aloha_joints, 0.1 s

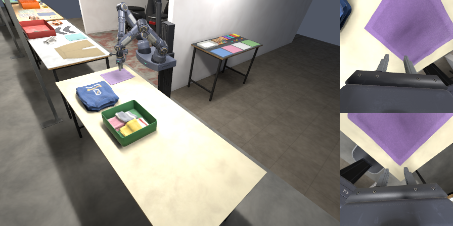R joints -10 33 4 127 -43 33 0, 346 -136 119, 0 0 -100, 80 -60 0, 42. L joints -15 47 5 96 -31 48 -4, 474 63 131, 0 0 -100, -73 -69 0, 41. Torso joints 576. Base. Camera 1211 1706 1045, -51 -57 -64, -78 62 8
[-0.267, 0.828, 0.085, 1.679, -0.549, 0.832, -0.072, 0.38, -0.171, 0.570, 0.073, 2.216, -0.755, 0.573, -0.005, 0.38, 0.576, 0.000, 0.000, 0.000]

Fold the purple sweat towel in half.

[-0.282, 0.879, 0.058, 1.573, -0.504, 0.872, 0.020, 0.38, -0.224, 0.587, 0.045, 2.204, -0.724, 0.566, 0.128, 0.38, 0.576, 0.000, 0.000, 0.000]
